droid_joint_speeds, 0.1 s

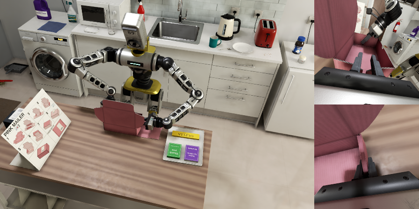R joints 102 28 -124 121 -132 65 106, 441 -93 30, 54 2 -84, 4 -100 0, 11. L joints 44 57 -67 93 -26 53 -102, 418 112 69, 1 -99 -16, -100 -1 -1, 25. Torso joints 431. Base. Camera 1682 558 1373, -73 -18 -65, -26 96 3

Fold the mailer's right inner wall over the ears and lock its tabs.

[-0.07, -0.03, -0.03, -0.06, -0.07, -0.02, 0.03, 0.92, 0.01, -0.01, 0.00, -0.02, 0.00, 0.01, 0.00, 0.75, -0.002, 0.000, 0.000, 0.00]
